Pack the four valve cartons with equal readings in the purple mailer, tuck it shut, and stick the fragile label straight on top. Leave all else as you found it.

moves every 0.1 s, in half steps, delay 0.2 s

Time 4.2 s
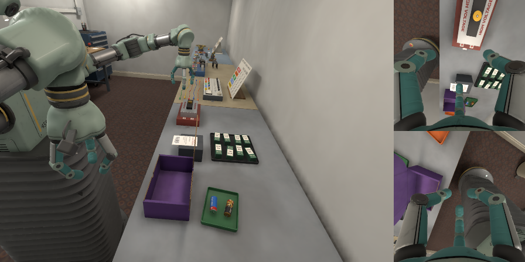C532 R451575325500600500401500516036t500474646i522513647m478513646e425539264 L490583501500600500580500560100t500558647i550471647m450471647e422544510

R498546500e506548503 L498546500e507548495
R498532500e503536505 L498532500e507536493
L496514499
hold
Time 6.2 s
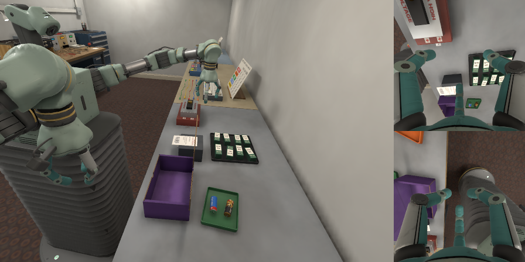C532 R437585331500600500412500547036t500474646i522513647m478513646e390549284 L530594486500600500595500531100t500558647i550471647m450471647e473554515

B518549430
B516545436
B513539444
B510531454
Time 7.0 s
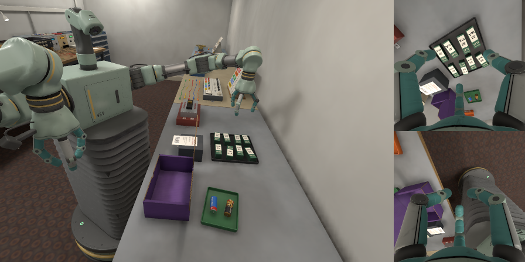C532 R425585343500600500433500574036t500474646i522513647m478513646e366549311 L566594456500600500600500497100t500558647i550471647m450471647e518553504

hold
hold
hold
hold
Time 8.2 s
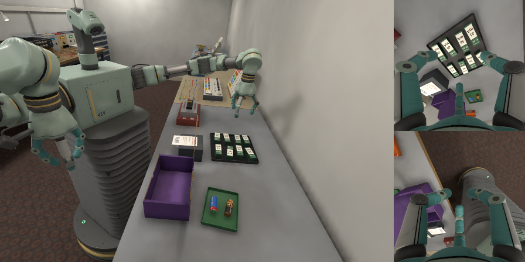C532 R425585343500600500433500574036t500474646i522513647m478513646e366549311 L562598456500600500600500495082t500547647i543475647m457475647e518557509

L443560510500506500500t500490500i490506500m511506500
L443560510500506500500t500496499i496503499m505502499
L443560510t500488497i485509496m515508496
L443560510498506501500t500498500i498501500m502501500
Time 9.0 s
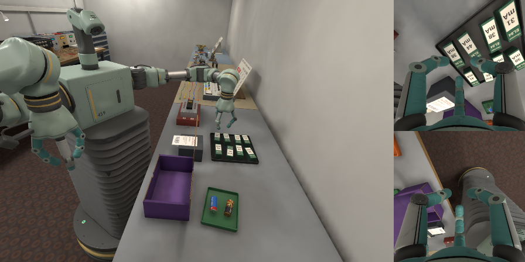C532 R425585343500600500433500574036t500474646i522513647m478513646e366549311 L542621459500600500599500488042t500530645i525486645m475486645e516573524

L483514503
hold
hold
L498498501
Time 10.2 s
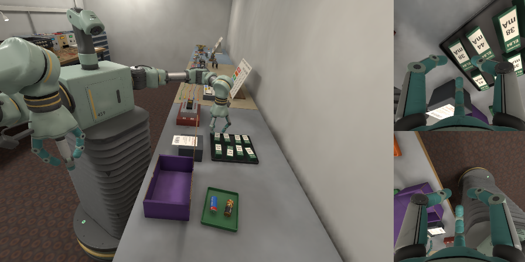C532 R425585343500600500433500574036t500474646i522513647m478513646e366549311 L538629459499600500599501486053t500534647i530483647m470483647e515577525

L497530499
L498524501
L498516501
L498508501
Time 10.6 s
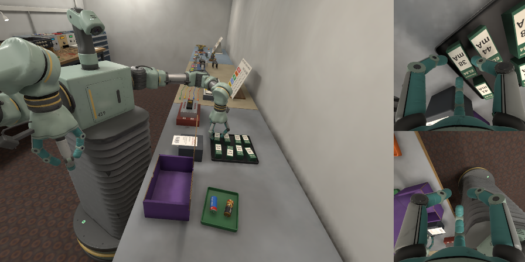C532 R425585343500600500433500574036t500474646i522513647m478513646e366549311 L538636459499600500599501486053t500534647i530483647m470483647e515581525

hold
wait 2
L498498501t500492500i493504500m508504500
Lt500498500i498501500m503501500
Lt500495499i493504498m507504498
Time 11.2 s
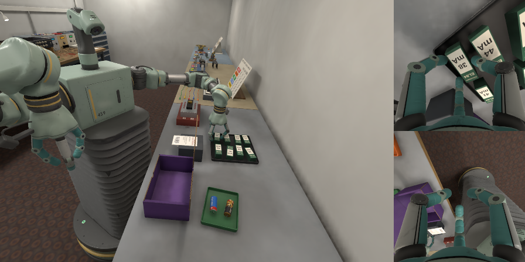C532 R425585343500600500433500574036t500474646i522513647m478513646e366549311 L538637459499600500599501486053t500534647i530483647m470483647e514581526

Lt500491497i489507496m511507496
Lt500490497i488507496m512507496
Lm509506497
L498490501t500491497i494506498m505505498
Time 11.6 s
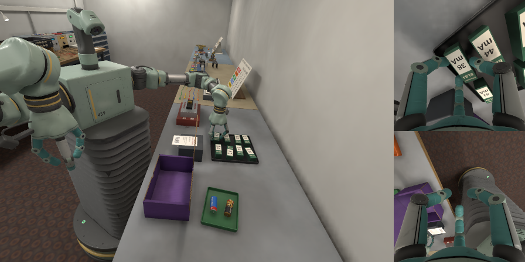C532 R425585343500600500433500574036t500474646i522513647m478513646e366549311 L538637459499600500599501486035t500528646i521487645m480487645e514582526

L498480501t500490497i497505498m503506498
L498460501t500491498i495505498m505505498
L498442501
L484432488500492500500
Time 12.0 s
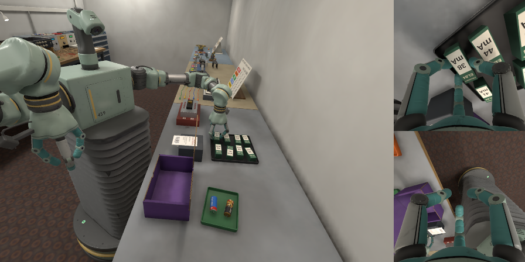C532 R425585343500600500433500574036t500474646i522513647m478513646e366549311 L538635459499600500599501486033t500528646i519487645m481487645e515580526

L460432468500480500500
L435444448500470500500
L420458433500462500500
L412470428500458500500
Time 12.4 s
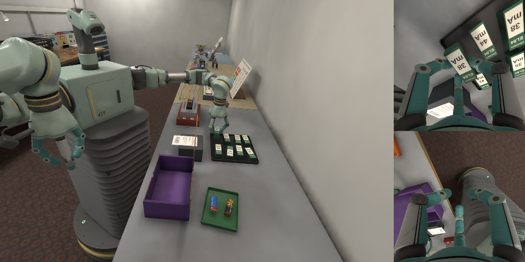C532 R425585343500600500433500574036t500474646i522513647m478513646e366549311 L534624456499600500600501494032t500528647i518487645m482487645e516575522

L411474427500456500500
L411476427500456500500
L411476427500456500500
L409476428501454502500
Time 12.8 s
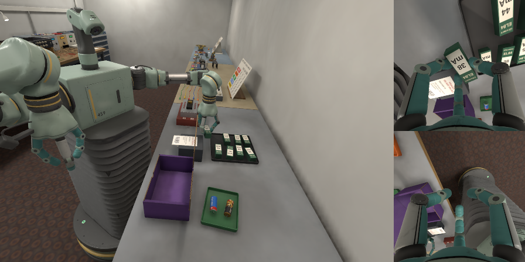C532 R425585343500600500433500574036t500474646i522513647m478513646e366549311 L518618442500600500598500521032t500528647i518487645m482487645e520576509

L411476427501454502500
L414476427498456501500e503500394
L417476425498456501500e499484394
L429478421498456501500
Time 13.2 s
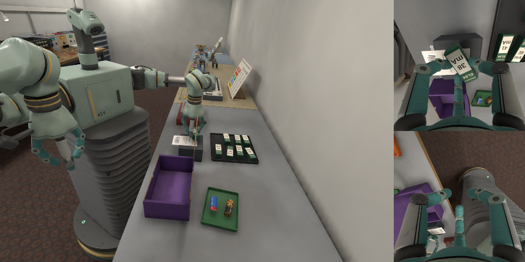C532 R425585343500600500433500574036t500474646i522513647m478513646e366549311 L502614428500600500588500548032t500528647i518487645m482487645e522576489

L443484413500454500500e485486391
L461488405500456500500e479484396
L476492396500456500500
L486496392498456501500
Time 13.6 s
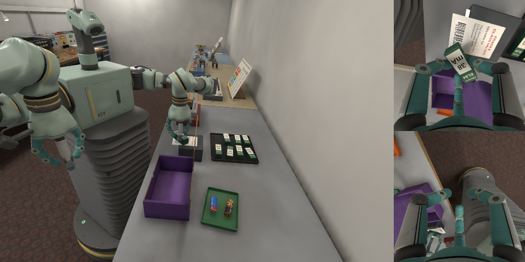C532 R425585342500600500433500574036t500474646i522513647m478513646e366548311 L489611412500600500571500571032t500528647i518487645m482487645e520573469

L493496388497456499500e466486409
L497498388497456499500
L499498387499456498500
L498496385500456500500
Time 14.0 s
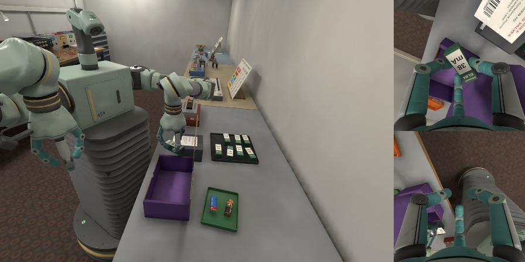C532 R425585342500600500433500574036t500474646i522513647m478513646e366549311 L487611391500600500548500588032t500528647i518487645m482487645e513570451

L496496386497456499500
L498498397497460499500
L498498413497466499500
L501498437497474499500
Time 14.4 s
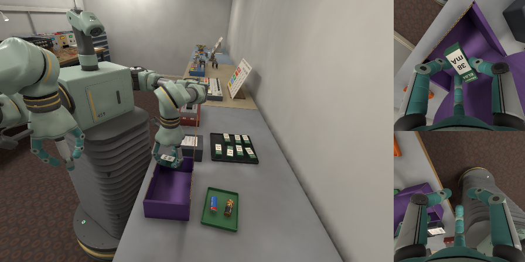C532 R425585342500600500433500574036t500474646i522513647m478513646e366549311 L487610370500600500521500598032t500528647i518487645m482487645e503568434

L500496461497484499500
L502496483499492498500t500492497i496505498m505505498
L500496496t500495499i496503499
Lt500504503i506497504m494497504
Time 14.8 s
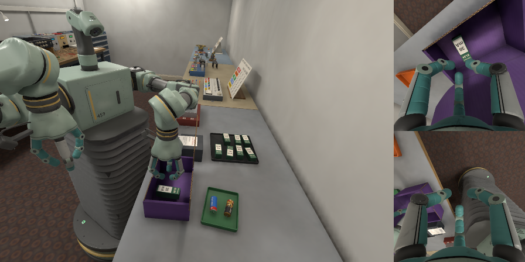C532 R425585342500600500433500574036t500474646i522513647m478513646e366549311 L487610358500600500506500600020t500520644i514491643m486491643e496567426

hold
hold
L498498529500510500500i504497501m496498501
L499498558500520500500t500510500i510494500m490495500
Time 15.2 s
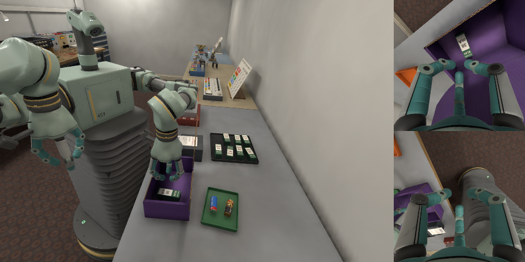C532 R425585342500600500433500574036t500474646i522513647m478513646e366549311 L487610357500600500505500600026t500522646i518490646m482490646e495567426

L501498594500530500500t500511500i510494500m490494500
L504496614500536500500t500509500
L503496625500540500500
L502498626501542502500
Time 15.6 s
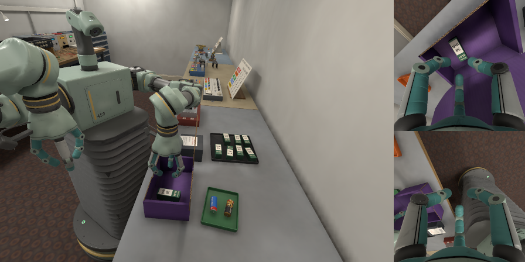C532 R425585342500600500433500574036t500474646i522513647m478513646e366549311 L487611369501600500519500598046t500532647i527484646m474485647e505569438

L502498626501544502500
L502498626501544502500
L503496628503544501500
L503498628503542501500
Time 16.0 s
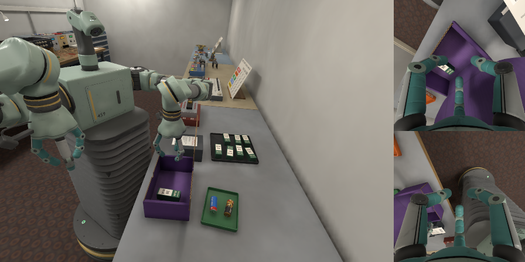C532 R425585342500600500433500574036t500474646i522513647m478513646e366549311 L487610392500600499545501590051t500534647i529483646m471483647e516570457

L503496625503542501500
L504498623501542502500
L515498614500542500500
L528500600500542500500
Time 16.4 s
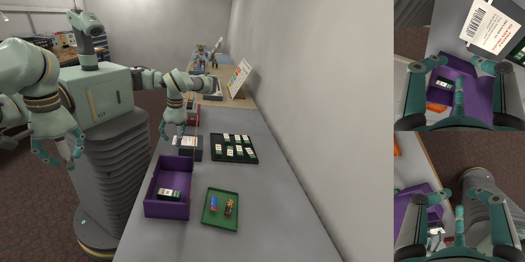C532 R425585342500600500433500574036t500474646i522513647m478513646e366549311 L488610415500600500567500574051t500534647i529483646m471483647e521569477

L551500577500544500500
L572502553503544501500
L595504528503542501500
L609506508502542499500
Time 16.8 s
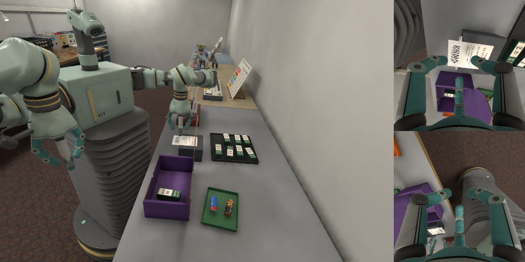C532 R425585343500600500433500574036t500474646i522513647m478513646e366549311 L495611432500600499585500553051t500534647i529483646m471483647e521568497

L616510497500542500500
L620516491499544498500
L616524485499544498500
L613530480499544498500
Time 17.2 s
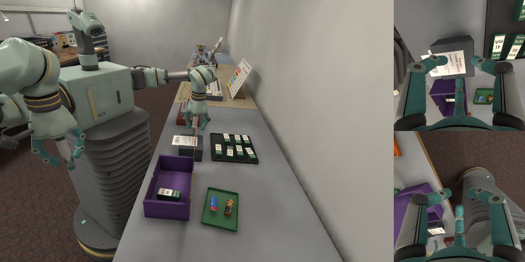C532 R425585343500600500433500574036t500474646i522513647m478513646e366549311 L515613434499600500596501528051t500534647i529483646m471483647e520565503

L609540473499544498500
L606546471499542498500
L589544474501536497500
L570536478501530497500
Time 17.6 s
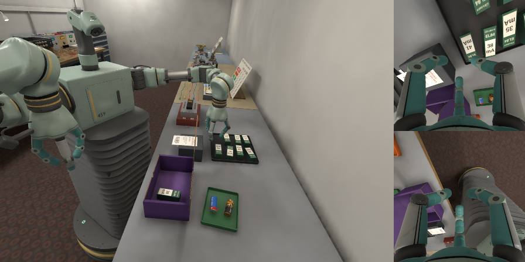C532 R425585343500600500433500574036t500474646i522513647m478513646e366549311 L539620429499600500600501497051t500534647i529483646m471483647e521566497

L546524483499520498500
L526514489499512498500
L510504497499506498500
hold
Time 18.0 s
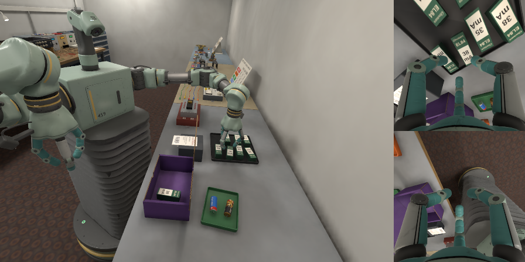C532 R425585342500600500433500574036t500474646i522513647m478513646e366549311 L549626426499600500599501483051t500534647i529483646m471483647e522568491

L498498501
hold
hold
hold
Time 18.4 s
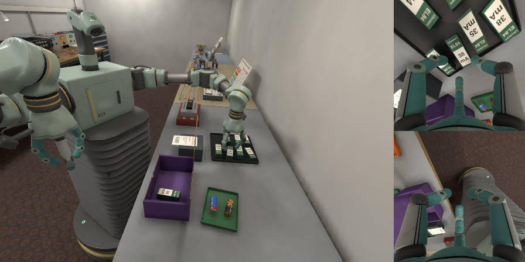C532 R425585343500600500433500574036t500474646i522513647m478513646e366549311 L550626425500600500598500481051t500534647i529483646m471483647e522568490

hold
L497516499
L496534498
L496544498
L498536501
L498528501
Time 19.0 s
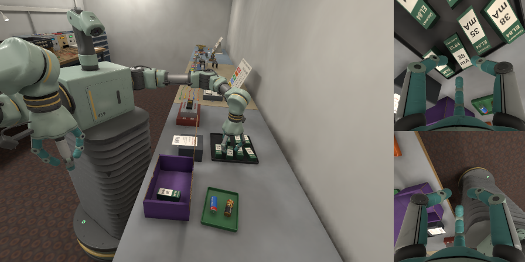C532 R425585343500600500433500574036t500474646i522513647m478513646e366549311 L550631425500600500598500481051t500534647i529483646m471483647e522571490

L498522504
L497516502
L498510501
hold
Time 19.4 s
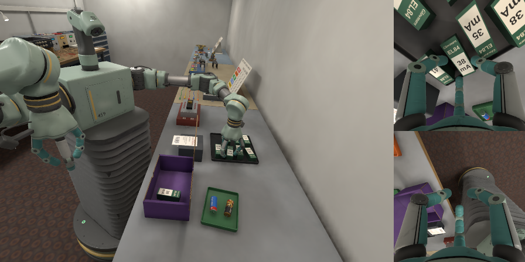C532 R425585343500600500433500574036t500474646i522513647m478513646e366549311 L550637425500600500598500481051t500534647i529483646m471483647e522574490

hold
hold
Lt500495500i497502500m504502500
Lt500492500i493504500m507504500
Lt500496499i495503499m505503499
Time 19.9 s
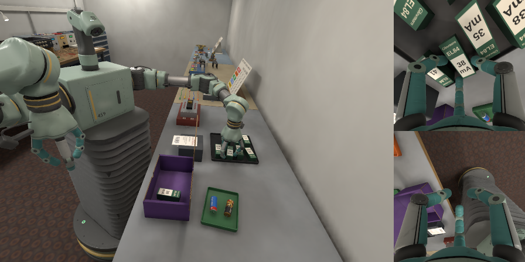C532 R425585343500600500433500574036t500474646i522513647m478513646e366549311 L550637425500600500598500481050t500533647i529483646m471483647e522575490

Lt500493498i491505497m509506497
L499496503t500491496i490506496m511507495
L499486503t500491497i492505497m509506496
L499472503t500490497i494506498m506506498
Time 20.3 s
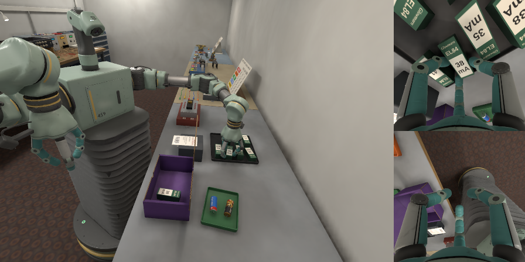C532 R425585343500600500433500574036t500474646i522513647m478513646e366549311 L550637425500600500598500481039t500529646i522486645m477486646e522575490

L497450502t500490497m504506499
L492436502500498500500i496506498m503506499
L469430506500488500500i497507498m503507498
L442436511500476500500e499480522
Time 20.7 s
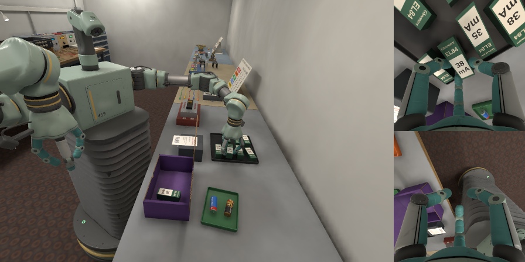C532 R425585343500600500433500574036t500474646i522513647m478513646e366549311 L550630425500600500598500481034t500528646i519487645m480486645e522570490

L416450514500466500500
L403466517500460500500
L397476518500458500500
L397478518500458500500
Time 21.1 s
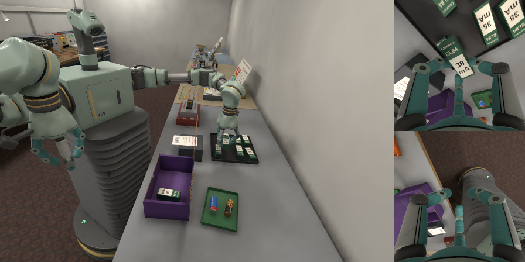C532 R425585343500600500433500574036t500474646i522513647m478513646e366549311 L539621427500600500600500497034t500528646i520487645m480487645e521567496

L397476518501458502500i498508498m502507498
L395476519501458502500
L394476517501458502500
L394478517501458502500
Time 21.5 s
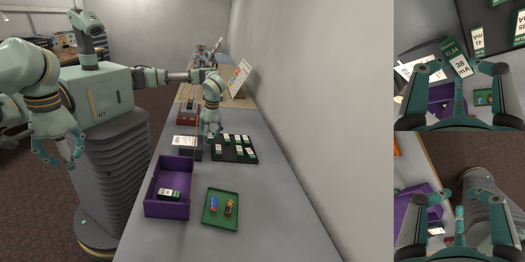C532 R425585343500600500433500574036t500474646i522513647m478513646e366549311 L520617430501600500597499524034t500528646i520488645m480487645e521568499

L399478513499458503500m501508498
L404478510499458503500
L417480493500456500500
L432484475500456500500i499507499m500507499
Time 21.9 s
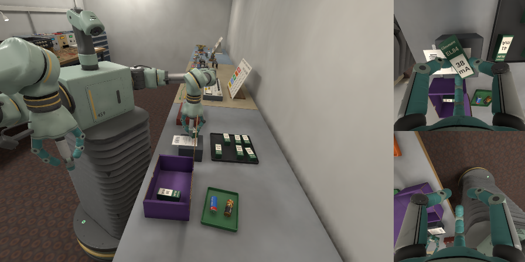C532 R425585343500600500433500574036t500474646i522513647m478513646e366549311 L501613432500600500587500549034t500528647i520488645m480488645e522570497

L452488449501458502500
L469492430501458502500
L484494412501458502500
L492496403500458500500
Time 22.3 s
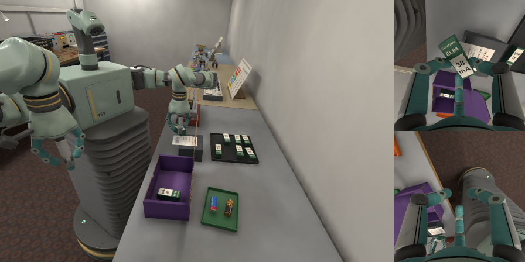C532 R425585343500600500433500574036t500474646i522513647m478513646e366549311 L489611426500600500571500571034t500529647i520488645m480488645e522571482

L498498397498458501500
L500498396497458499500
L500498396497458499500
L498498397499458498500
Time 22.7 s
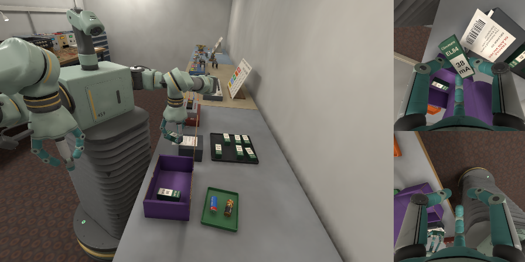C532 R425585342500600500433500574036t500474646i522513647m478513646e366549311 L488610408499600501548500587034t500529647i520488645m480488645e518571465

L499498399499458498500
L500498401499458498500
L500498412497464499500
L499496431498472501500
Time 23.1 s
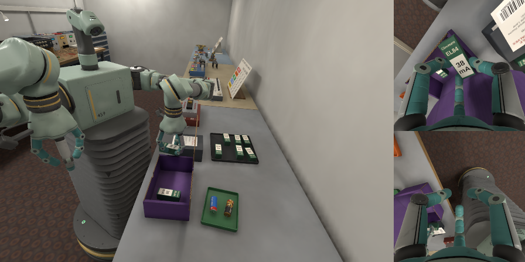C532 R425585342500600500433500574036t500474646i522513647m478513646e366549311 L488611385500600501520499598034t500529647i520488645m480488645e512570448

L499496454497482499500
L499496475499488498500
L499498491
hold
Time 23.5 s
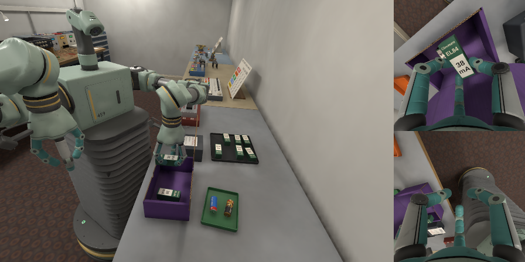C532 R425585342500600500433500574036t500474646i522513647m478513646e366549311 L488611375500600501505499600034t500529647i520488645m480488645e507570440

hold
hold
hold
hold
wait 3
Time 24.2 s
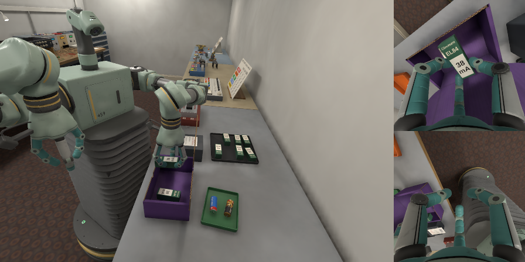C532 R425585342500600500433500574036t500474646i522513647m478513646e366549311 L488610374500600500504500600034t500529647i520488645m480488645e507569439

L500496504
hold
hold
L499498503
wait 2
L503530510
L506562515
L507588517
L504590511
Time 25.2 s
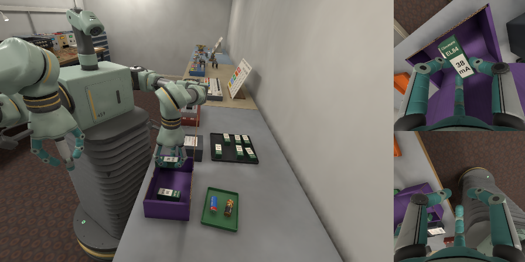C532 R425585342500600500433500574036t500474646i522513647m478513646e366549311 L488614375500600500504500600034t500529647i520488645m480488645e508573441

L501588506
L499580503
L499560503e493554500
L499538503e495540503
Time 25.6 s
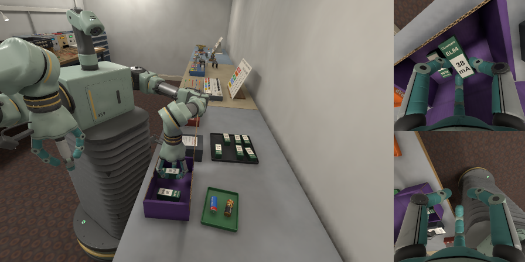C532 R425585342500600500433500574036t500474646i522513647m478513646e366549311 L489631376500600501504499600034t500529647i520488645m480488645e508586443

L499516503e496518498
hold
hold
hold
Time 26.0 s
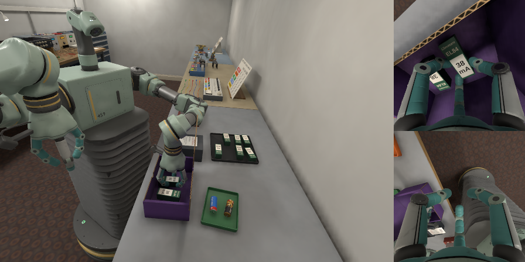C532 R425585342500600500433500574036t500474646i522513647m478513646e366549311 L489638376500600501504499600035t500529647i520488645m480488645e508590443

Lt500494498i499504499m500503499
Lt500499500i499500500m501500500
Lt500502500i501499500m499499500
Lt500503500i503499500m497499500
Lt500503500i504499500m496499500
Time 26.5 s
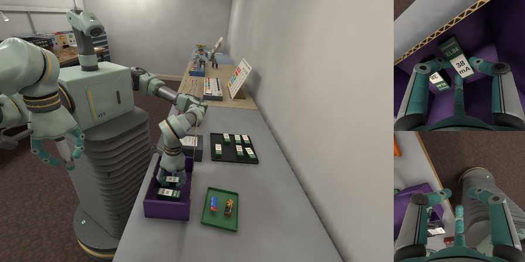C532 R425585342500600500433500574036t500474646i522513647m478513646e366549311 L489638376500600501504499600036t500530647i520487645m480487646e508590443

hold
hold
Lt500499500i503499501m497499501
L499496503i503499501
L499494503i503499501m497499501
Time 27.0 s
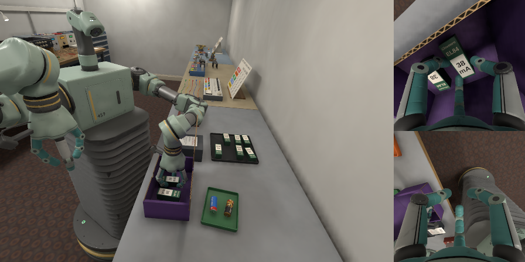C532 R425585342500600500433500574036t500474646i522513647m478513646e366549311 L489638376500600501504499600044t500532647i525485646m474485646e508590443

L499478503
L498454504i502499500
L497424502
L495400503
L494390510500502500500
